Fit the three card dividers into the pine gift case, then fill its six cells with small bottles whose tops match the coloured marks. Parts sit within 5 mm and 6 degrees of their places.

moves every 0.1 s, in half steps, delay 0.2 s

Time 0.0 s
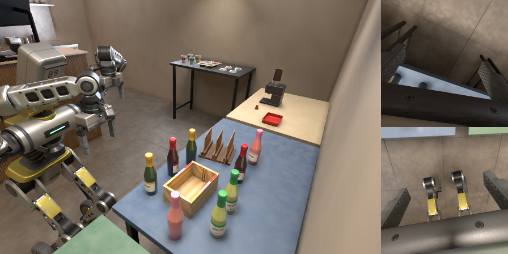C529 R425603400500600500459500409110e356564382 L413596476500600500541500591110e401566543

hold
R500496500 L500498500
R500490500e500490500 L500490500e500490500
R500478500e500476500 L500478500e500476500
R500468500e500464500 L500466500e500466500
R500458500e500460500 L500458500e500460500
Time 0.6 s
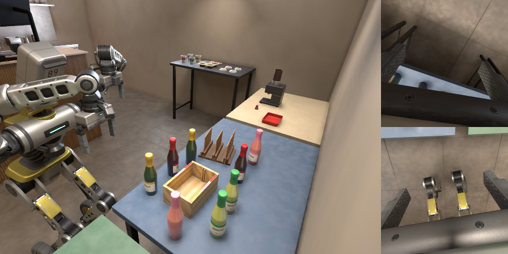C529 R425602400500600500459500409110e356563383 L413595476500600500541500591110e401565543

R500450500e501458501 L500450500e500456497
R500448500e503458503 L500448500e500456497
R500456500e501458501 L500454500e499458499
R500460500e500458500 L500460500e500458500
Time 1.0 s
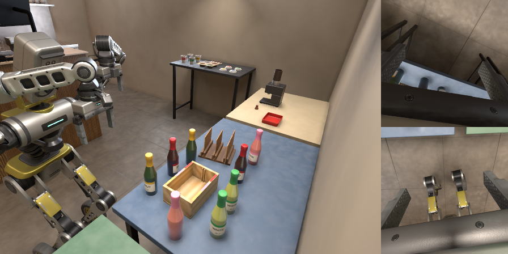C529 R425591400500600500459500409110e357555383 L413584476500600500541500591110e401557542

R500458500e500458500 L500460500e500458500
R500456500e500458500 L500458500e500458500
R500460500e500458500 L500460500e500458500
R500460500e500458500 L500460500e500458500
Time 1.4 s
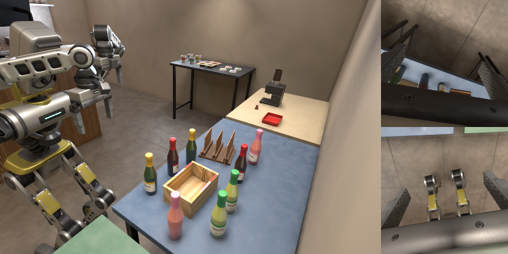C529 R425582400500600500459500409110e357546383 L413575476500600500541500591110e401548542

R500458500e500458500 L500458500e500458500
R500456500e500458500 L500456500e500458500
R500460500e500458500 L500460500e500458500
R500462500e500458500 L500460500e500460500
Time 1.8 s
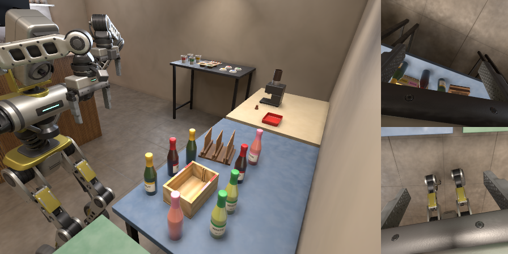C529 R425573400500600500459500409110e357537383 L413566476500600500541500591110e401539542

R500462500e500460500 L500460500e500460500
R500460500e500460500 L500462500e500460500
R500460500e500460500 L500462500e500460500
R500458500e500460500 L500458500e500460500
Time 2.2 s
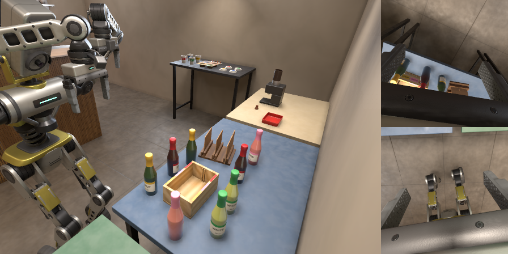C529 R425565400500600500459500409110e357528383 L413557476500600500541500591110e401530542

R500460500e500460500 L500458500e500460500
R500462500e500460500 L500462500e500460500
R500468500e500460497 L500468500e501462501
R500476500e498464496 L500476500e502466504
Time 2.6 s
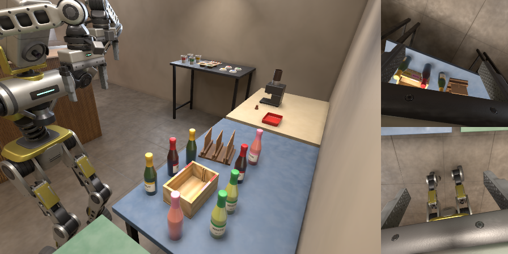C529 R425556400500600500459500409110e357519383 L413549476500600500541500591110e401521542

R500486500e498478496 L500486500e502480504
hold
hold
hold
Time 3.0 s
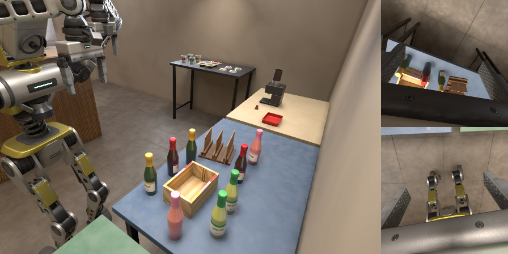C529 R425551400500600500459500409110e356512382 L413544476500600500541500591110e401514543

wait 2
B503500505
L500500500 B508500513
B514500523
R504502501 B519501532
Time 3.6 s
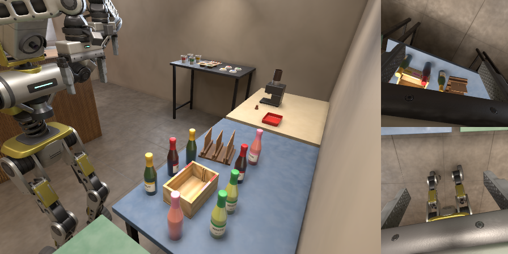C529 R425551400500600500459500409110e357512382 L413544476500600500541500591110e401515543

L501500501 B525501541
B530501550
R501500501 B534502557
B538502564
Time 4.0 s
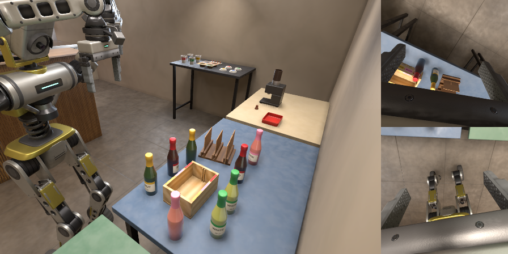C529 R435552405500600500466500406110e372512383 L418544480500600500533500594110e401515546

B541503569
R501500501 L501500501 B544503574
R501500501 B546503578
L500500503 B548503581
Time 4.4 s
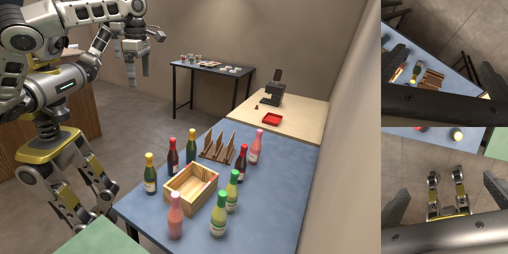C529 R462551423500600500486500401110e401512387 L429544492500600500514500599110e400515553

B549504582
B549504582
B548504581
B547504580
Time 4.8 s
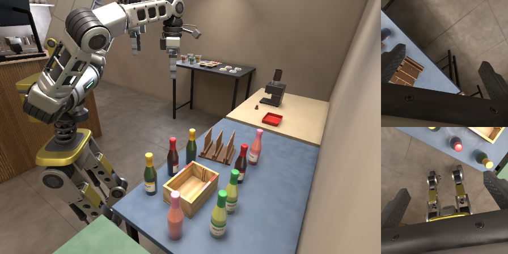C529 R485551446500600500507500400110e437512401 L438544507500600500493500600110e396515562

B545503577
B543503572
B540502567
B536502561
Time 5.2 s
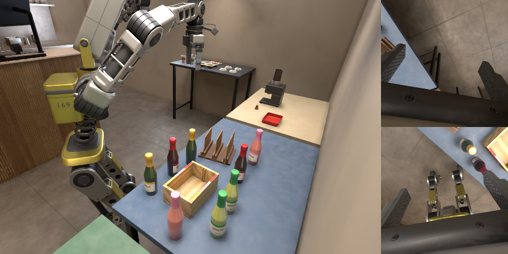C529 R506552483500600500533500406110e469512423 L445544529500600500466500594110e391515569

B532502554
B528501546
B523501538
L501500499 B517500529
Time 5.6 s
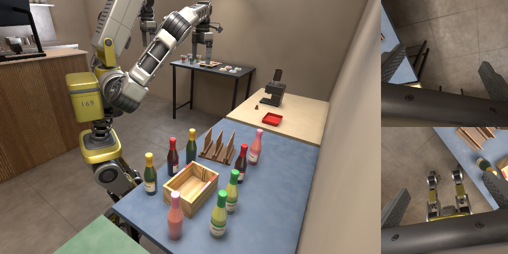C529 R514552507500600500549500413110e489512444 L446544543500600500451500587110e385515574

R500498497 B511500520
L500498497 B505500510
B502500501
R500500497 B500500492
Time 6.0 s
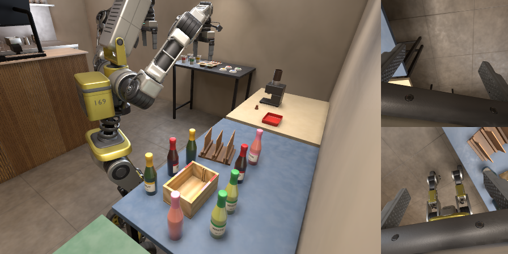C529 R517552524500600500558500418110e498512456 L446544552500600500442500582110e383515576

B500500484
B500500477
B501500470
R501500499 L501500499 B501500462
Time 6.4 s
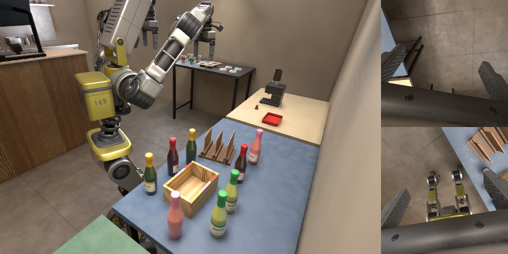C529 R519552522500600500557500418110e498512455 L448544552500600500443500582110e385515577

B502500455
B502500449
B501500443
B501500437
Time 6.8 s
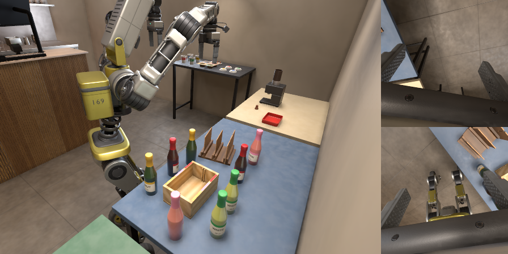C529 R524551511500600500547500412110e496512446 L456544548500600500453500588110e397515579

L500500500 B501500432
R500500497 B502500428
B502500425
L501500499 B502500421
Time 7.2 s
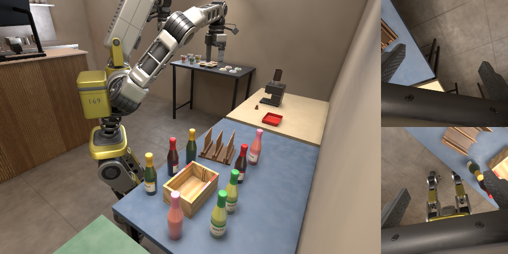C529 R529551490500600500530500405110e490512431 L470544539500600500470500595110e417515581

B502500418
B502500417
B502500416
B502500415
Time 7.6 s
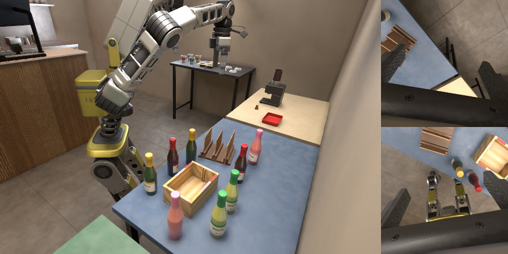C529 R530552462500600500507500400110e479512414 L484544524500600500493500600110e443514577

B502499415
B502499417
B502500419
B501500421
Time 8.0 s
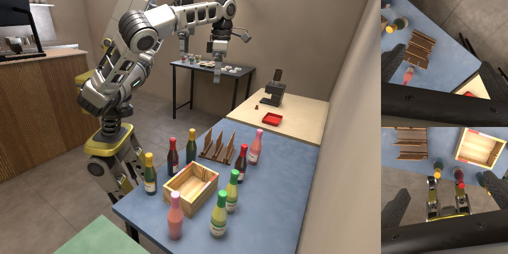C529 R524552434500600500482500402110e462512400 L495544505500600500518500598110e468514567

B501500424
B502500428
B502500432
R501500501 B501500437
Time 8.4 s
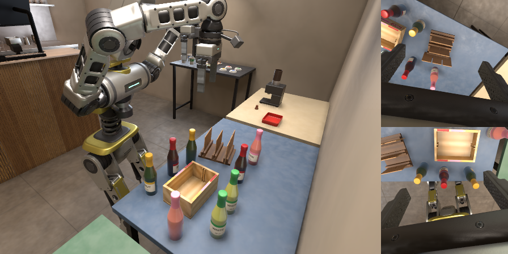C529 R512552409500600500459500409110e444512391 L501544485500600500541500591110e489514551

L499500501 B501500443
B501500449
B501500455
B501500462
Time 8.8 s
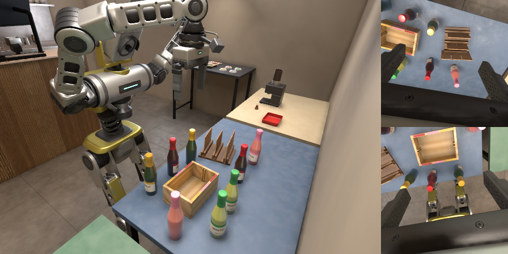C529 R500552393500600500444501417110e428512387 L502544470500600500556500583110e503514536

R501500501 B501500469
B501500477
R501500501 L501500501 B500500485
R501500501 B500500492
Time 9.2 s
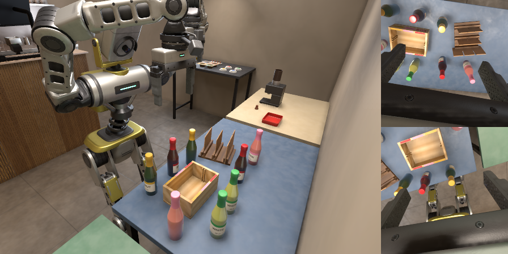C529 R489551382500600500433501425110e418512386 L501544458500600500566500575110e510514525

L500500503
hold
hold
hold
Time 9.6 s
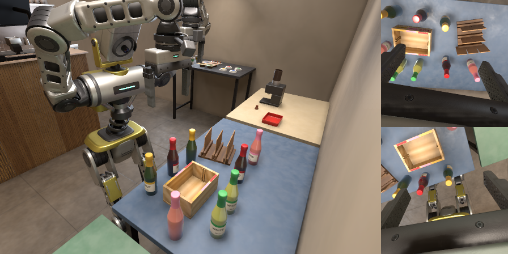C529 R486551380500600500431500428110e416512386 L500544456500600500569500573110e512515522

R497500500 L501502499
R486506497 L510510498
R467512494 L524524498500496500500
R439522486 L545544493500488500500
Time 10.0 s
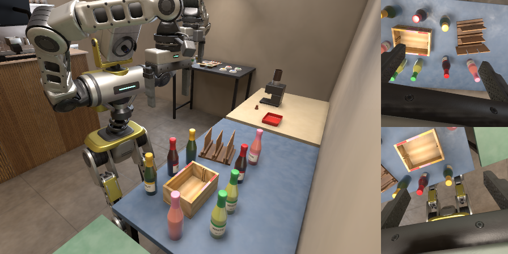C529 R486552380500600500431500427110e416512386 L501545456500600500569500573110e512515522

R415532482 L561558492500480500500
R400538477e399514450 L563562492500472500500e521524507
R396538475e397530446 L559556493500464500495e514518505
R397540468e400540451 L552548495500460500500
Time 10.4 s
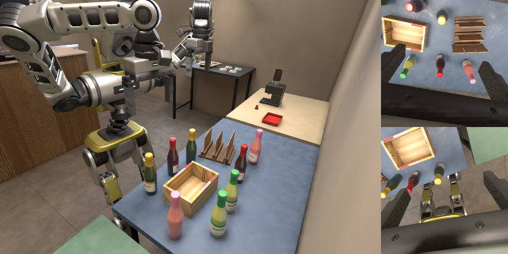C529 R472557377501600500431500427110e403511380 L511555454499600500560500580110e516519523

R399540461e404554452 L545542496500460500491
R403540454 L542540499499462499500e517520502
R407540447 L541538501500462497488e517522502
R412540438e422570472 L540540502500462500500e520528502
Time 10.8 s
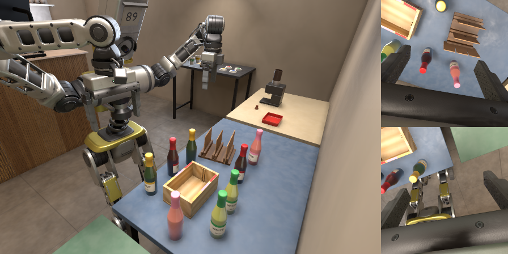C529 R450566370501600500431501427110e381520369 L522565453499600500535500594096e519523524

R418542432e432582473 L540540505500462500488e520530505
R424544432e439574483 L538540506500462500500
R431542436 L537538511500462500488
R450536454 L537538513500462500500
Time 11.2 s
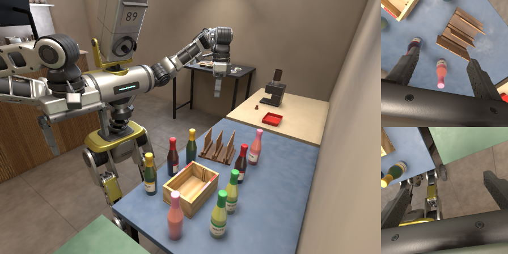C529 R431575357501600500431501427110e363535363 L530574454499600500507500600072e523529525

R471528475 L537540516501462499488e516534512
R490516490 L536540518500460500500
L536540520499460499489
R500500500 L534540519499462499500e509530517
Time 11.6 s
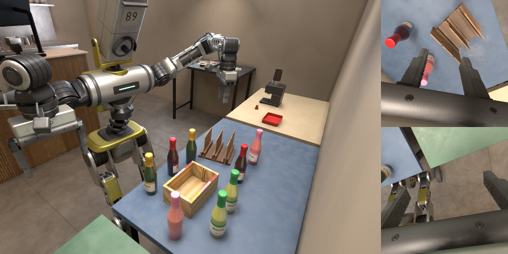C529 R422581348501600500431501427110e354546362 L537581456500600500482500598048e526534527

L532540519500462500494e510534515
L530544518500462500500e510534513
L529544516500462500500e510536513
L526546516500462500500
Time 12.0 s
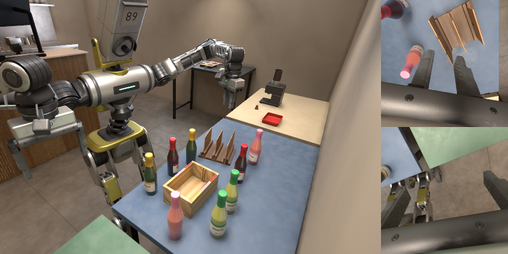C529 R422582348500600500431500427110e354546362 L545590460500600500455500589031e528541531

L524548515500462500500
L521552512501462499500e506530508
L519556512501462499500
L519564512500462500500
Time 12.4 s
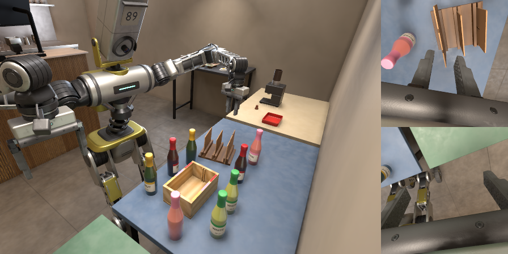C529 R422582348500600500431500427110e354546362 L551601464500600500429500570031e530547533

L517574511500462500500
L516588510500468500500e507540504
L513592507500476500500e507538501
L507572504499486499500e504522498
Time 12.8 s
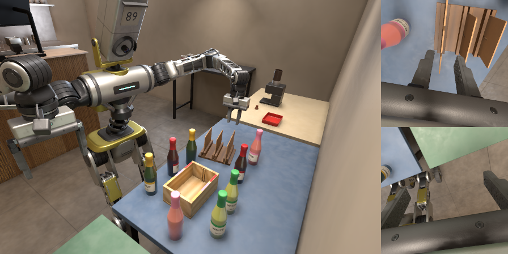C529 R422582348500600500431500427110e354546362 L555616467500600500412500547031e531553534

L501544501
L499520499
L500508500
hold
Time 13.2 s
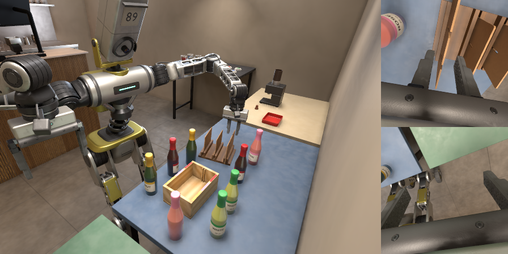C529 R422582348500600500431500427110e354546362 L556629467500600500408500539031e532559534

hold
L499510501
L499524501
L499546501e506522494
L499556499501500501500
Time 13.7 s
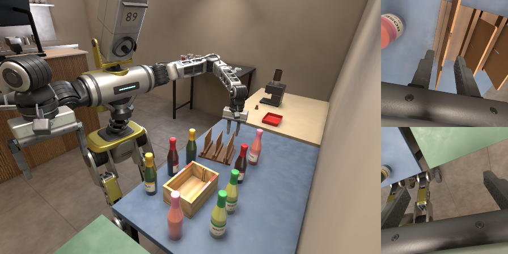C529 R422582348500600500431500427110e354546362 L556630467500600500408500540031e532559534

L500550500
L500534500
L499516501
hold
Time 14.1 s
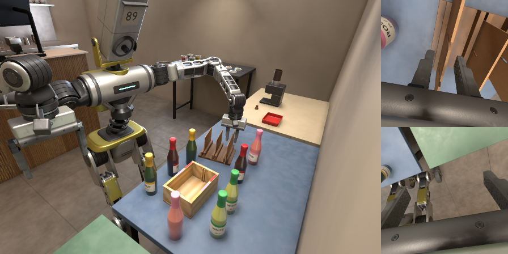C529 R422582348500600500431500427110e354546362 L556641467500600501408499540031e534563532

L500500500
L500500500500500500469
hold
hold
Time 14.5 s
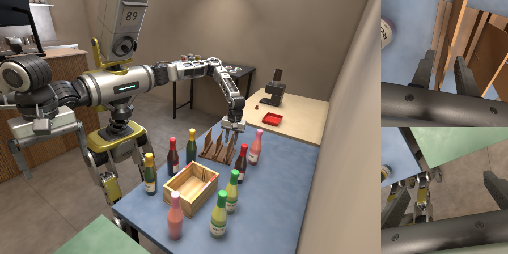C529 R422582348500600500431500428110e354546362 L556643468500600500408500540031e534564532

hold
hold
hold
L501488499
L501472499
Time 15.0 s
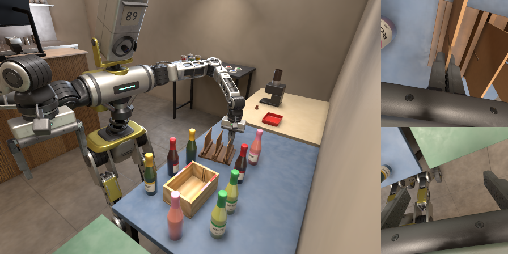C529 R422582348500600500431500428110e354546362 L556643468500600500408500540002e534564532

L498448496
L493430487500502500500
L484428462
L472438434500504500500
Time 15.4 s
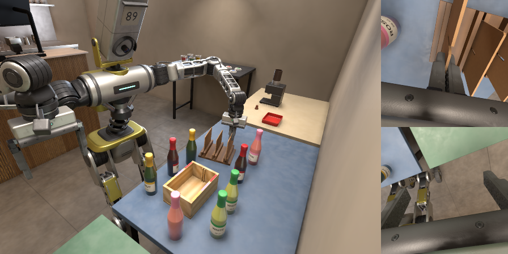C529 R422582348500600500431500428110e354546362 L556637467500600500408500540002e533562533

L463456412500508500500
L456468402500510500500e515466415
L450476399500512500500
L444478399500512500500
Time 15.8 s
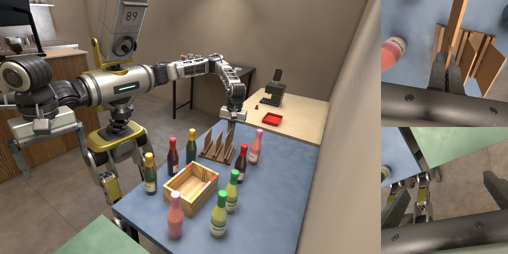C529 R422582348500600500431500428110e354546362 L549623452500600500410500544002e535557524

L437482404499512501500
L433486408497512500500
L429490412497512500500
L423492415500512500500e483484411
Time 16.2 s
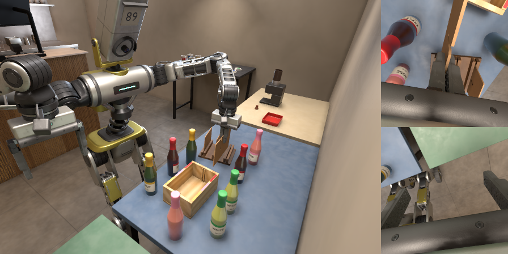C529 R422582348500600500431500427110e354546362 L536619431500600501414500552002e537552504

L418494418500510500500e475484410
L416496423500508500500
L421502432499506501500
L431508442499504501500
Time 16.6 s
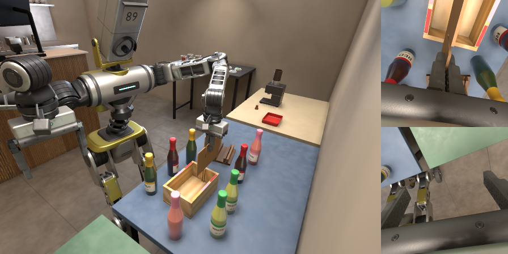C529 R422582348500600500431500428110e354546362 L520617413500600500419500558002e533549485

L452514460
L473516479
L489512492
hold
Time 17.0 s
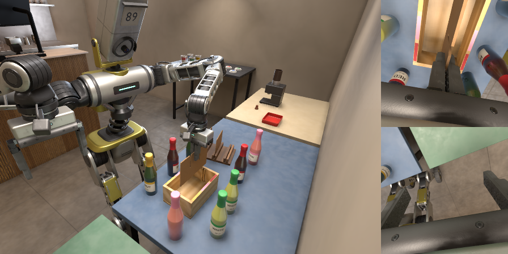C529 R422582348500600500431500427110e354546362 L507619402500600500420500560002e527550471

hold
hold
L501508501501502499500
L501518501
L501526501
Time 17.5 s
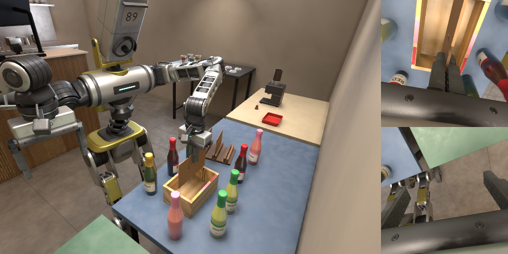C529 R422582348500600500431500427110e354546362 L506620402500600500420500560002e527551469

L500528500
L499534501
L500540500
L500546500
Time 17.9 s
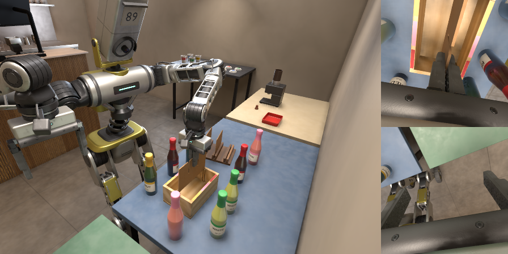C529 R422582348500600500431500427110e354546362 L506626402500600501421500561002e527553469

L500552500
L500554500
L500552500e497522489
L500538500
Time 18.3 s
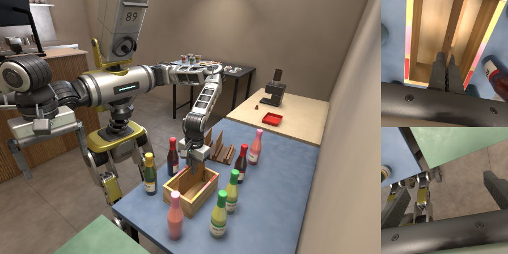C529 R422582348500600500431500428110e354546362 L506635402500600501421500561002e527558467

L500524500
L500512500
hold
hold
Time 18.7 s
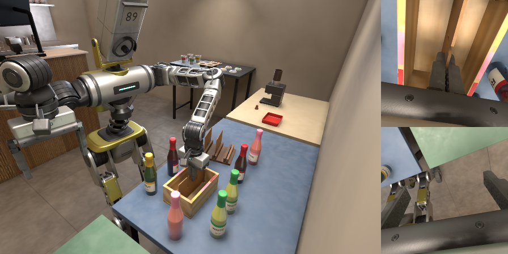C529 R422582348500600500431500427110e354546362 L506643402500600500421500561002e527562466

L500502500500500500520
hold
hold
L500500500
L500492500
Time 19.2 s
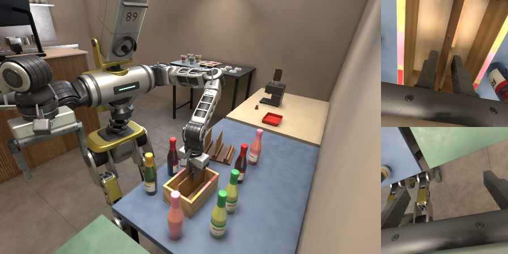C529 R422582348500600500431500427110e354546362 L506644402500600501421500561022e527562466

L500478500
L502460504
L506444511
L518440534500498500500
L531452563500496500500
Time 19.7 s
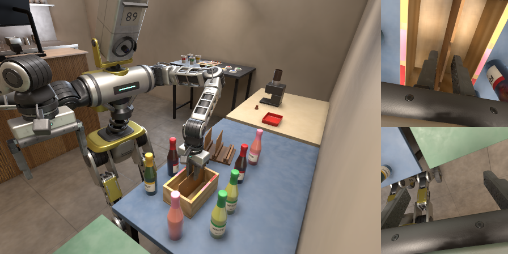C529 R422582348500600500431500428110e354546362 L506639402500600500421500561022e527560467

L543468585500494500503
L549482594500492500500
L549492597500490500504e523488600
L549496597501488501500e516492602
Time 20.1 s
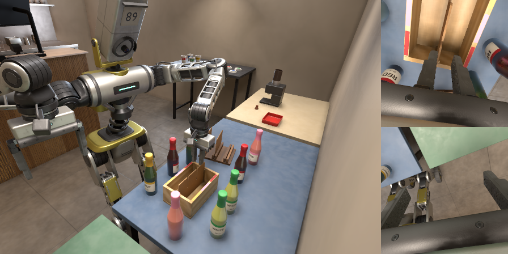C529 R422582348500600500431500427110e354546362 L512629414501600500419501559024e533554480

L549498597501488501500
L547500598501488499500
L547498598501488499500
L549498597501488501500
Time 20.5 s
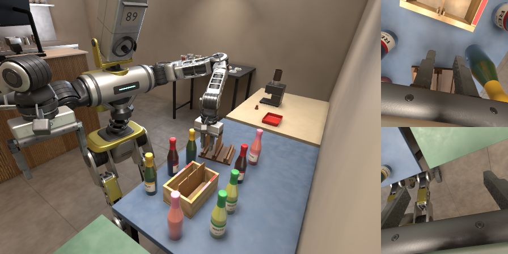C529 R422582348500600500431500428110e354546362 L523628435500600500414500552028e537553503

L550500595500488500503
L549502597501490499500e472522604
L547502595503492500500e468524591
L544506590501494501500e465532583
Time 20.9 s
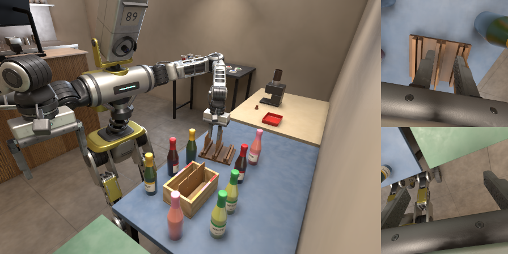C529 R422582348500600500431500427110e354546362 L532627453500600500411500545029e535557526

L535510573e467526566
L525514549e478518540
L513510524
hold
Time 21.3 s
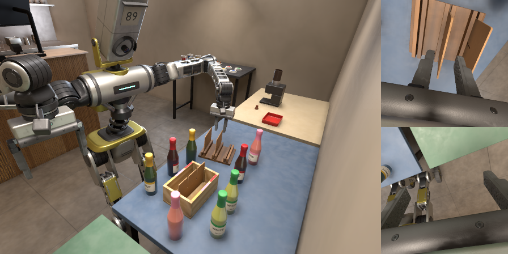C529 R422582348500600500431500427110e354546362 L542629474500600500408500540031e527563544

L501502501
hold
hold
L499510499
L497524500500498500500
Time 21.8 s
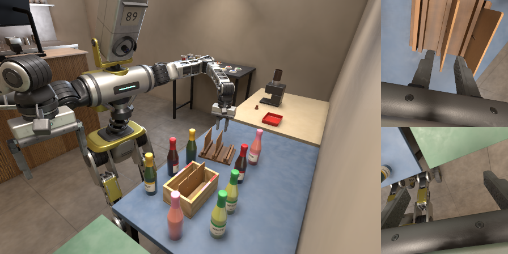C529 R422582348500600500431500428110e354546362 L544630478500600500408500540031e526564547

L499544501
L500556500
L500550500
L500534500
